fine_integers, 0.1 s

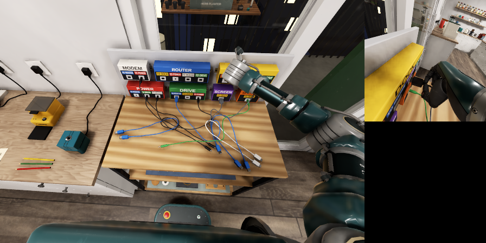R 619 -295 177, 37 -17 -91, -4 -98 17, 0, tips 15 38 107, 19 52 109, 7 46 62, -10 43 55, -22 42 51. Base. Head 3 57. Camera 122 -1 666, 54 3 -84, 5 -100 0
61859,-29547,17654,29118,-132,5593,0,1462,3811,10693,1887,5234,10890,685,4567,6216,-995,4319,5538,-2187,4237,5084,0,0,0,501,10006

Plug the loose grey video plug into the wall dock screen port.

62075,-29454,17798,29125,-107,5667,31,2007,5473,9579,2287,3632,9682,682,4524,6259,-1035,4348,5571,-2146,4248,5101,-6,3,2,482,10004
